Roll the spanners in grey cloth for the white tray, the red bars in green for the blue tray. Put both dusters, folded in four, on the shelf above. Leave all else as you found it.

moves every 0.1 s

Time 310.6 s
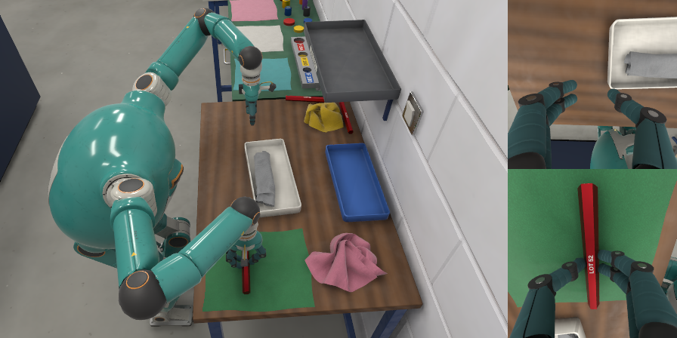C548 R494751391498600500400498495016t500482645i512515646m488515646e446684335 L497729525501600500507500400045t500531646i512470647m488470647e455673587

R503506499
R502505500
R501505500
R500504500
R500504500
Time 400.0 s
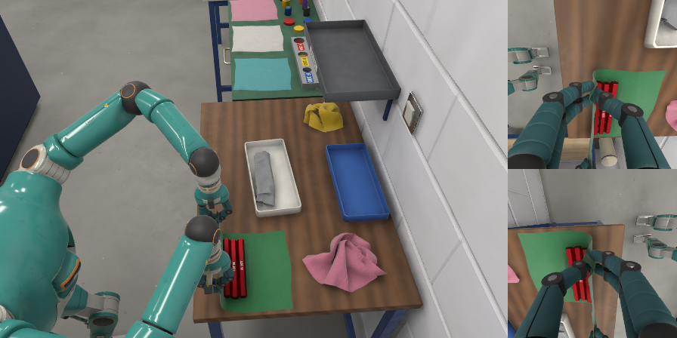C548 R477733365505600500400505493000t500494646i512504647m488506648e440691300 L473733416505600500600495506000t500506646i512494648m488496647e419668470

hold
R504503500 L504502501500500501500
R509505500 L510505501
R514508501500500501500 L515508501500500501500
R516509501 L517510501500500501500
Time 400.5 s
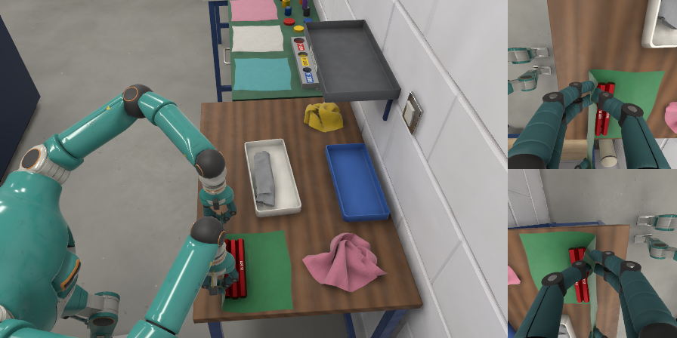C548 R479734365505600500400505493000t500494646i512504647m488506648e441692302 L476735416505600500600495506000t500506646i512494648m488496647e421670468

R516511501500500501500 L517511501
R516513501 L516513501
R516514501 L515514501
R514514502 L514514501
R512513501 L512513501500500500500
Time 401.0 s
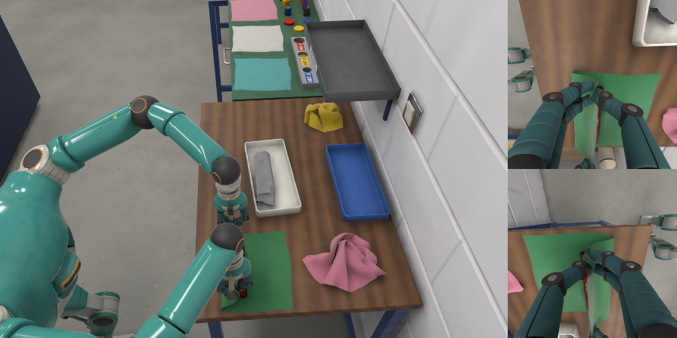C548 R488742365503600500400503493000t500494646i512504647m488506648e442696307 L485742417503600500600497506000t500506646i512494648m488496647e425676463

R509512501 L509512501
R508512500 L508513501
R507512501 L507513500
R506511501 L505512500
R505510500 L505510500
